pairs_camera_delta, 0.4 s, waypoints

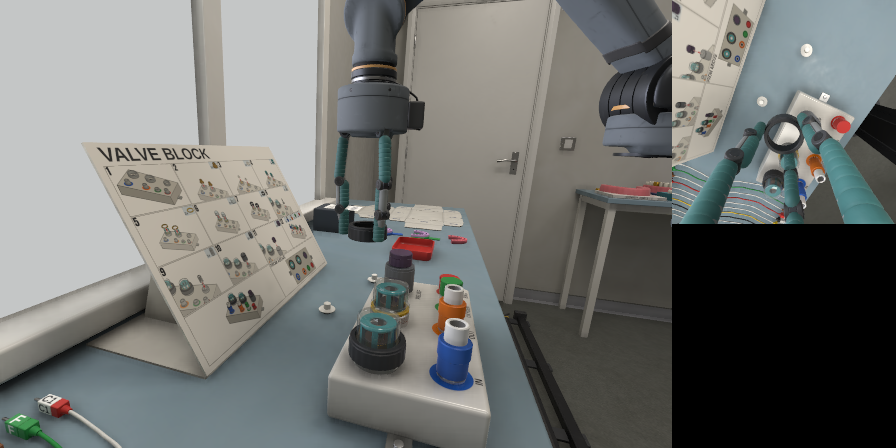R 49 4 510, -2 98 21, 64 -15 75, 57. Camera 269, 3 -97 -22

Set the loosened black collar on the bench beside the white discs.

position x=-19 y=+35 z=+82 rotation rx=+0.4 ry=+10.4 rz=+2.5 grip=-9
